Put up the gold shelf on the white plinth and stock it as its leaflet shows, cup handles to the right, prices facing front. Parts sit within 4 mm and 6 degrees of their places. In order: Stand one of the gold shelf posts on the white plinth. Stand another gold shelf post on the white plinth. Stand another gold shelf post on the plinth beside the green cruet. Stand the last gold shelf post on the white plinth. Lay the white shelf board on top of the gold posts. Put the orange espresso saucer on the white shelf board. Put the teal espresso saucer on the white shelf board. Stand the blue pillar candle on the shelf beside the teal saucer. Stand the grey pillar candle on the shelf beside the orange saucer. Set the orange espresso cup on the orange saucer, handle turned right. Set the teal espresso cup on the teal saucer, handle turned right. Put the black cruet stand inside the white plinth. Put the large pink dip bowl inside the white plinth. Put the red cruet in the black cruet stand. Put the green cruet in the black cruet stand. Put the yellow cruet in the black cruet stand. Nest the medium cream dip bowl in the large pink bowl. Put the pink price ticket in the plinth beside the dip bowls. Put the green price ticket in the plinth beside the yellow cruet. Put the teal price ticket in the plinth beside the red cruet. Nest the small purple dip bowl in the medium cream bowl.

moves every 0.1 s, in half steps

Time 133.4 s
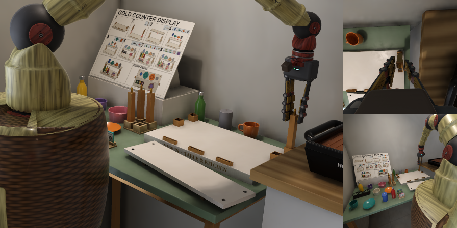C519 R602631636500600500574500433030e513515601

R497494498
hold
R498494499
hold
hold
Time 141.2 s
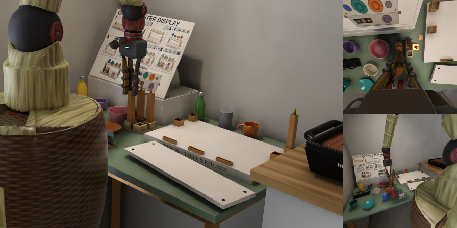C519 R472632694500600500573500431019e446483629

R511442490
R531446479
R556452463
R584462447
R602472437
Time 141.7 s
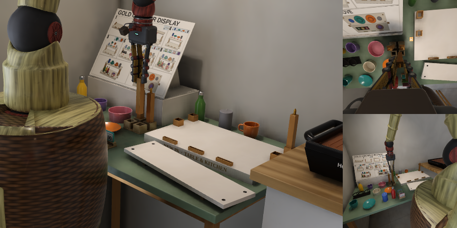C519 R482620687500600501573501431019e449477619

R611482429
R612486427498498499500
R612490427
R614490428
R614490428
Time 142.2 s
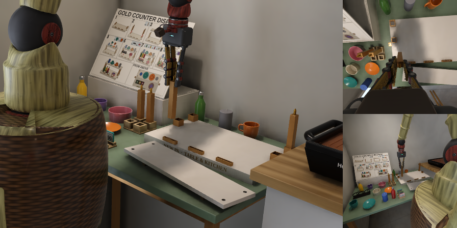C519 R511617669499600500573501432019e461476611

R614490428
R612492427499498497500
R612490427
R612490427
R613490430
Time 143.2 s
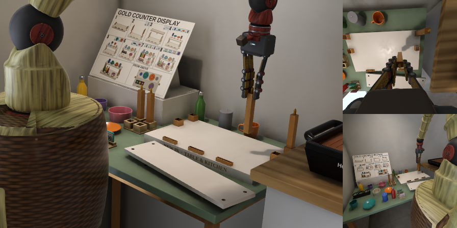C519 R570614633499600500574501433019e491487596

R596494438
R579502449
R559510463
R533516480
R511518493
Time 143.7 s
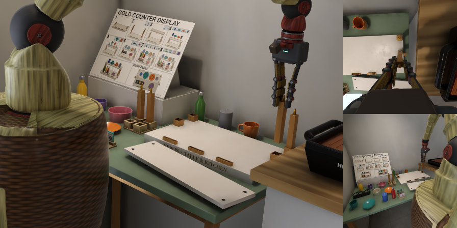C519 R590616622500600500574500433019e502495592

R498512499
hold
hold
hold
hold
hold
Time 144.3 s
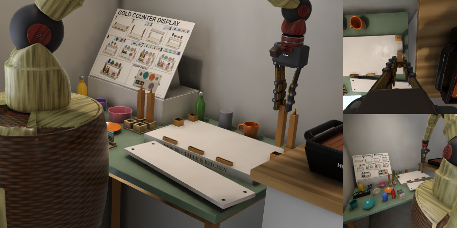C519 R590618622500600500574500433019e503496592

R496496500
R493494500
hold
hold
hold
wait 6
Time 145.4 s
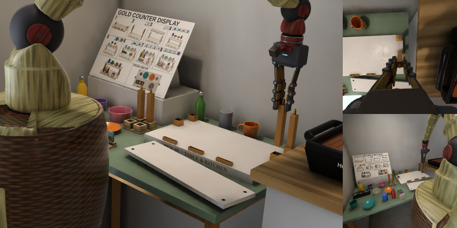C519 R589618622500600500574500433019e502496592

R495510497
R494524494
R494532494
R497526498
R496526500
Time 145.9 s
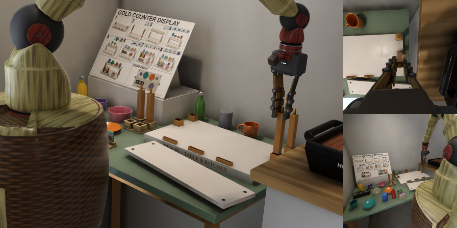C519 R589624621500600500574500433019e504499592

R496526500
R497530498
R497524498
R497512498
R497504498
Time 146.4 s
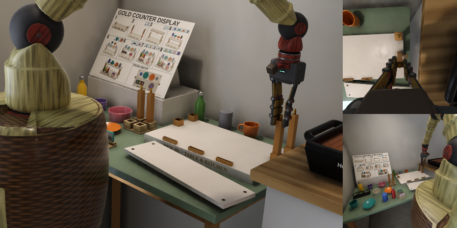C519 R589630621500600500574500433019e506502593

hold
hold
R498504499500498500511
hold
R496504500500500500500
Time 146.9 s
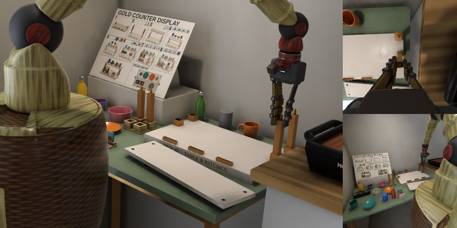C519 R589630621500600500575500434019e506502593

hold
hold
hold
hold
R497494498
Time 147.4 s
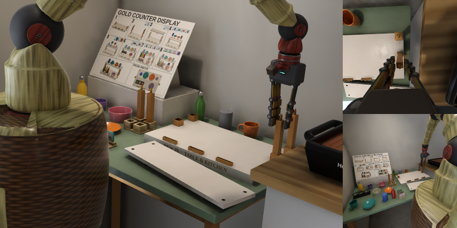C519 R589631621500600500575500433030e506502593

hold
hold
hold
hold
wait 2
R497474498
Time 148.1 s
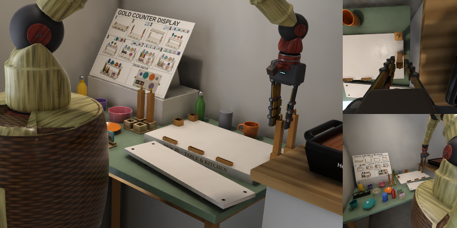C519 R589631621500600500575500433030e506502593

R498450499
R497430501
R492430502500498500500
R480436511500492500500
R463446524500484500500
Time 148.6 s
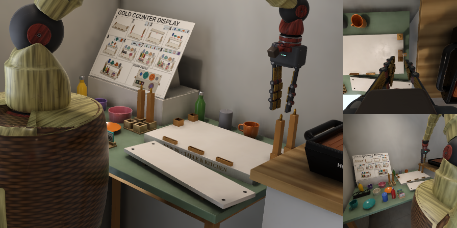C519 R588618622500600500575500434030e501494592

R436458546500472500500
R412468562500462500500
R395478575499456502500
R388486580499452502500
R387492582502450501500
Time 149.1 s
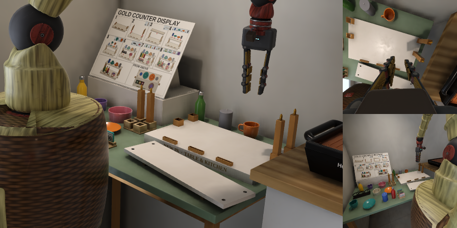C519 R568610636500600500591499459030e486484598

R385494581502448501500
R385492581502450501500
R385494581501450503500
R385494581501450503500
R386494584501448503500
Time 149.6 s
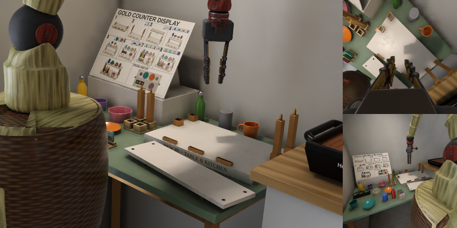C519 R536609659500600500600500508030e471477605

R386494584502450501500
R386494584502450501500
R385492581502450501500
R387494582501450503500
R392500578501452503500
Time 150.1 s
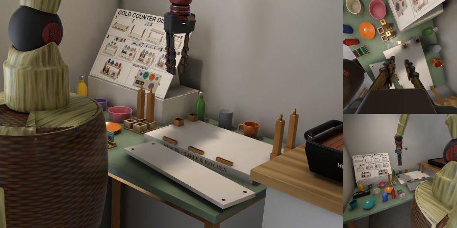C519 R507608680501600500586500550030e457475613

R401506574502454501500
R420518557502464501500
R441528542501474503500
R468534523501484503500
R489530510
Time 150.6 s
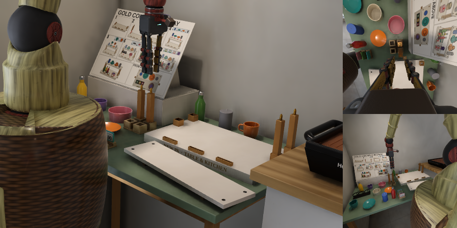C519 R488614694500600499568500573030e451478622

R500518500
hold
hold
hold
hold
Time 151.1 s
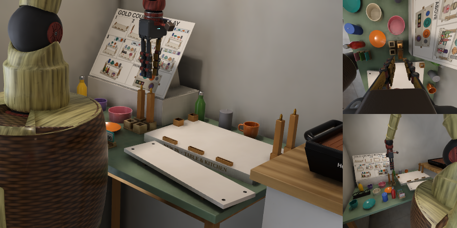C519 R488616694500600500568500574030e451479623

R501498498
R502500497
R505500496
hold
R502496497
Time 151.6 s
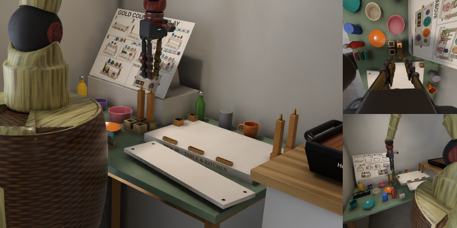C519 R489617694500600500568500573030e452480623

hold
hold
R501518498
R503538499
R501552498
R503548499
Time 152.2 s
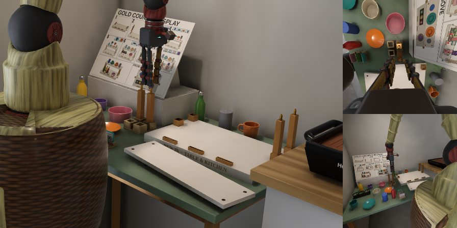C519 R489625694500600499568501573030e453483626

R501544498
R500542496
R499538497
R499532497
R501518498
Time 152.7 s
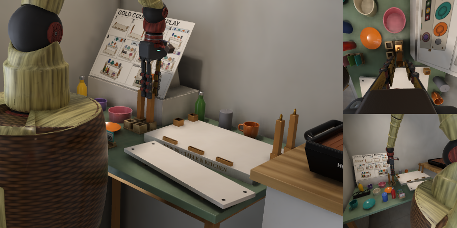C519 R489635694500600499568501573030e456489631

hold
hold
R499496497
hold
hold
R501498498501500498479
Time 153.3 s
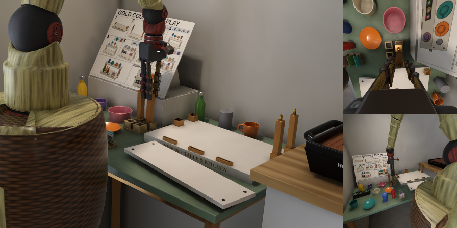C519 R489636694500600500568500573030e456489631

hold
hold
hold
hold
hold
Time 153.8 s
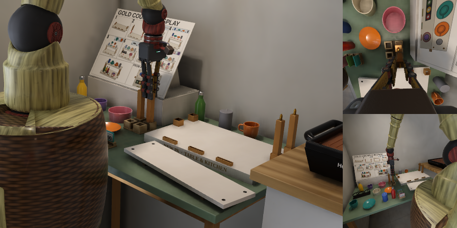C519 R489636695501600500568499573020e456489631

hold
hold
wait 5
R499496497
hold
R500494496
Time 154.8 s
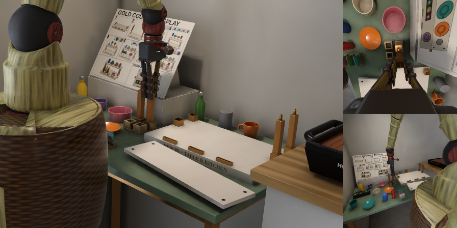C519 R489636694501600500568500573019e456489631

hold
hold
hold
R501478498
R501458498
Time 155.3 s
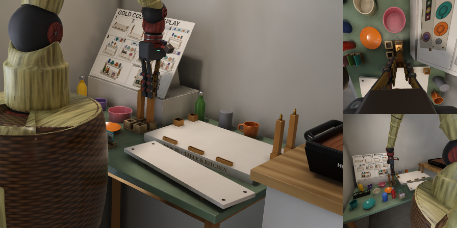C519 R489633694501600500568499573019e455488630

R504444500
R510446499
R535448507
R565452512499498502500
R595456521
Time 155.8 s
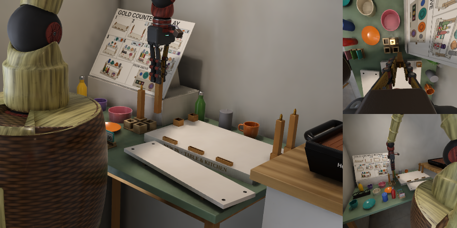C519 R495622696500600500568500574019e456484626

R613458525
R615464526
R605470522
R583482516
R561492510
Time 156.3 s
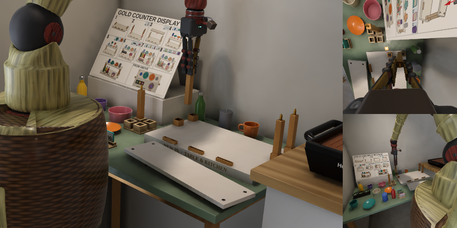C519 R524614703499600500567501574019e469491629

R534508506
R512516503
R500512500
R498502499
Re507502509
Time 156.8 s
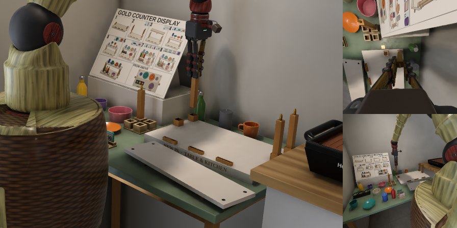C519 R527617704500600500567500574019e472494631

hold
hold
hold
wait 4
R499512497
R502526497
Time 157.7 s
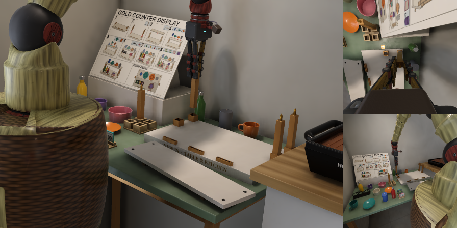C519 R527619704500600500567500574019e472494631

R502532497
R501526498
R499526497
R498528496
R497530498
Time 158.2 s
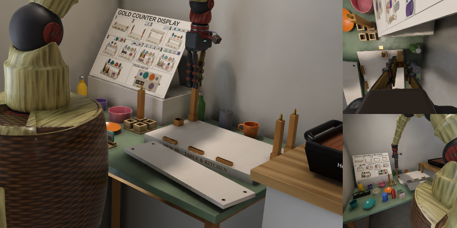C519 R528627704500600500567500574019e474498634

R497526498
R498514499
R499502497
hold
hold
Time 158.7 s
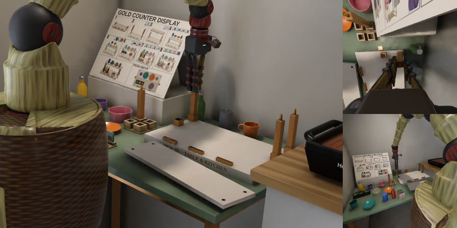C519 R528630703500600500567500574019e475500635

R498502499500500500511
hold
hold
hold
hold
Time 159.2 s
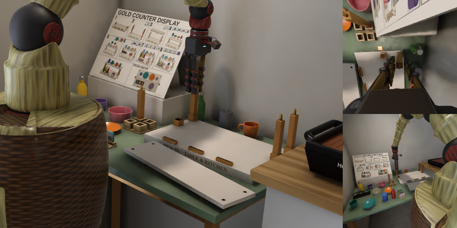C519 R528631704500600500567500574030e475501635

hold
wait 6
R498496499
hold
hold
R498474499
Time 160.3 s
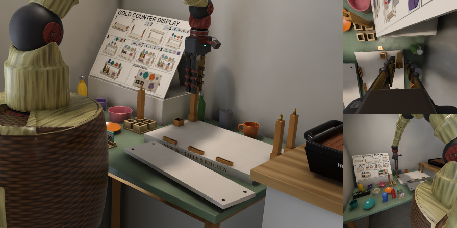C519 R527630704500600500567500574030e475500635

R498454499
R498436499
R494440494
R482444499
R462456498
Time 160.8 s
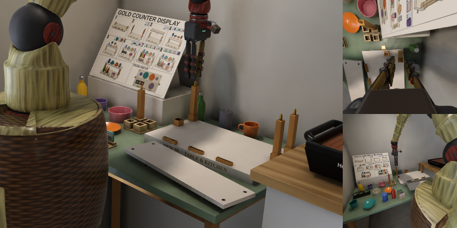C519 R525617704500600500567500574030e472493631

R431468499
R404476497
R382482496
R372488497
R375492496
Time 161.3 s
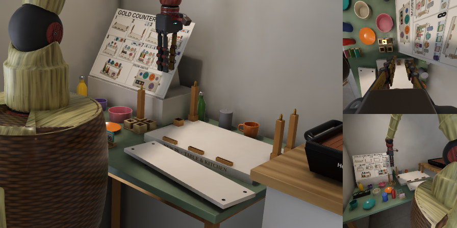C519 R498612703501600500567499574030e458483627

R384496497
R407502496
R430510496
R461518496
R483520497
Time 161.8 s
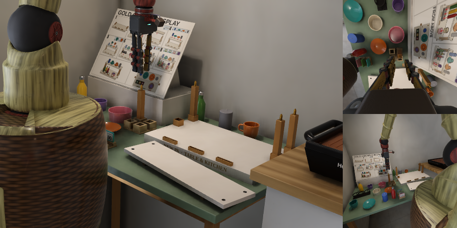C519 R480614703501600500567499574030e447480626

R497512498
R501502498500500500500
hold
hold
hold
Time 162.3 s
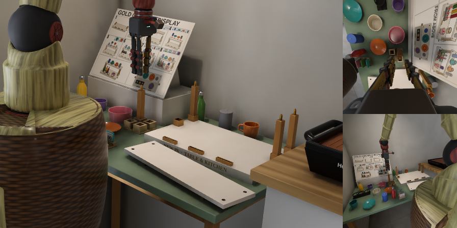C519 R479616703501600500567500574030e448481627

hold
R502498497
R503498495
hold
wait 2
R501518498
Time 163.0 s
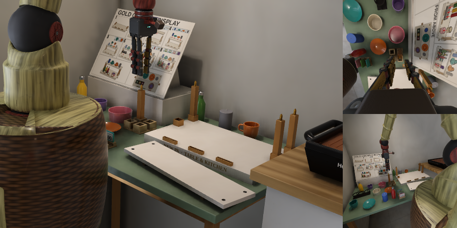C519 R480617702501600500567500574030e448481627

R501538498
R499552497
R500548500502498501500
R499546497
R500544496
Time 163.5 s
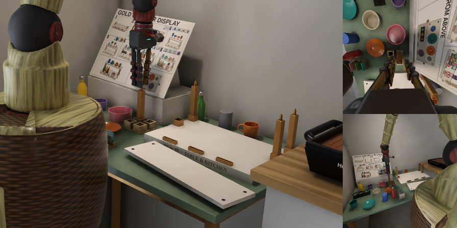C519 R479629703500600500567500575030e450486632

R500538496
R502532497
R501518498
hold
hold
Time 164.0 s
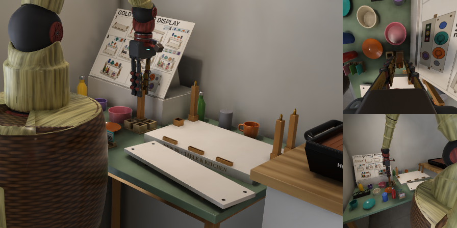C519 R480636703500600500567500575030e451490635

hold
R502498497500500500479
R501498498
hold
hold
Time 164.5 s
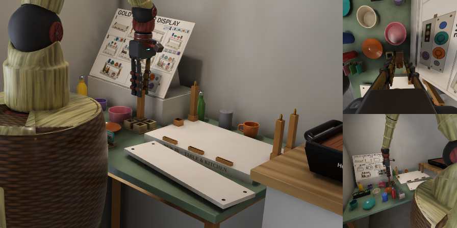C519 R480636703500600500567500575030e451490636

hold
hold
hold
hold
hold
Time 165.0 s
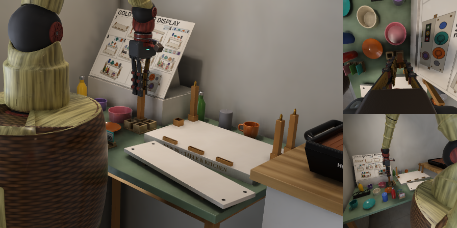C519 R479636703500600500567500575019e451490636

hold
hold
hold
hold
hold
R502478497
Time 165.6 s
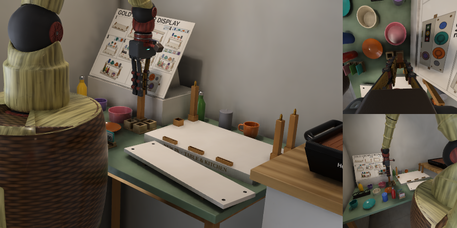C519 R479636703500600500567500575019e451490636

R502460497
R505444496
R510446492
R530448485
R555450477
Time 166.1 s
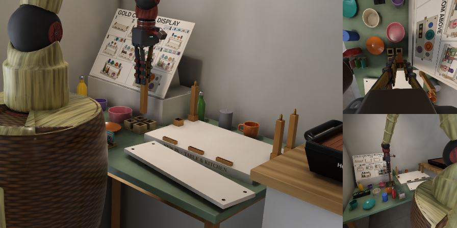C519 R482625702500600500567499575019e450484630

R583454465
R601456458
R602462456
R593468460
R573484466
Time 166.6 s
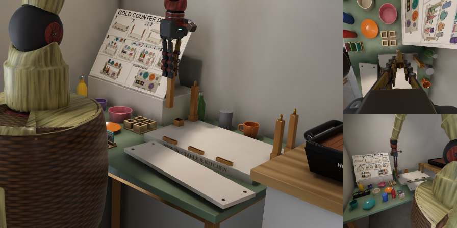C519 R505615692499600500567500575019e460482622

R555496474
R530510485
R513514494
R501512498
R498502499501500498500
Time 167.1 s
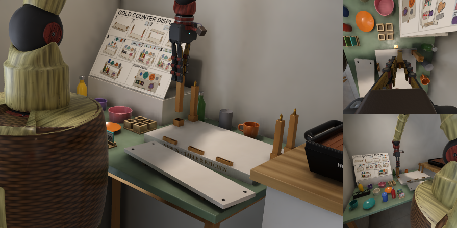C519 R513618689500600500567500575019e464483622

hold
hold
hold
hold
hold
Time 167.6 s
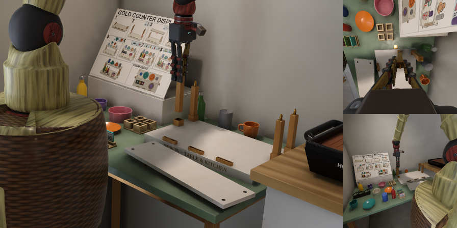C519 R513618689500600500567499575019e464483622

R497496501
hold
hold
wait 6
R500512496
R501526494
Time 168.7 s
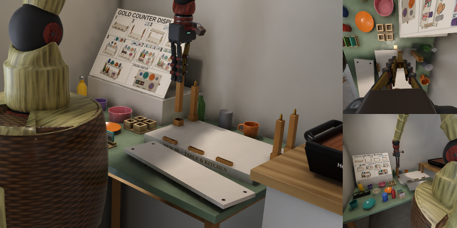C519 R513618689501600500567499575019e464484622

R501532494
R502526497
R499526497
R498528499
R498528499
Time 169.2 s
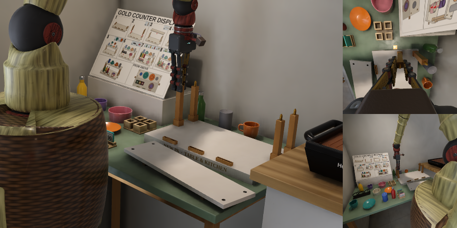C519 R514627689500600500567500575019e466488625

R498524499
R499514497
hold
hold
R499502497500500500511
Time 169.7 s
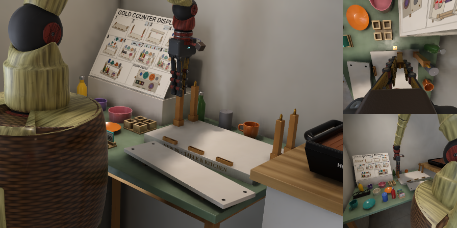C519 R514630689500600500567500575019e467490626

hold
hold
hold
hold
hold
hold
